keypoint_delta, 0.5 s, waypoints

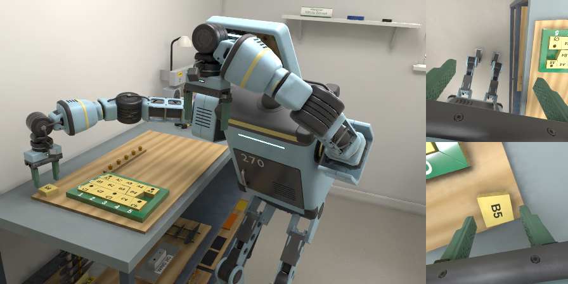R -547 611 1087, 0 100 -1, -53 0 -85, 62. L -3 288 877, 0 100 -1, -80 0 60, 110. Base. Camera 1513, 2 37 93, 100 -6 0

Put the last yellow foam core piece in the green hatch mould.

R500523499499500497503501505 L500500500 B500500500
